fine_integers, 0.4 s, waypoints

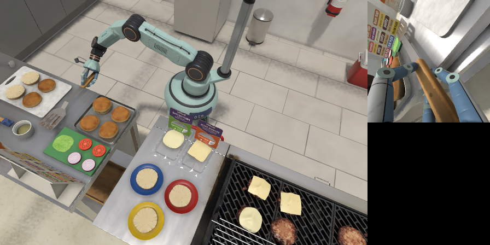R -298 -592 15, 63 -55 -55, -41 36 -84, 17, tips 0 -33 146, 5 5 146, -7 5 147. Base. Camera 790 -442 1121, -49 24 -84, 35 93 5
-29778,-59218,1536,-10128,22497,-12148,1709,0,-3345,14584,529,527,14646,-696,524,14680,0,0,0

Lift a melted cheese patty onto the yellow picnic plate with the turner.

-27370,-58078,10772,-10388,22485,-12035,129,0,-2509,14389,-779,-474,13842,828,-486,13773,-5,-4,-2
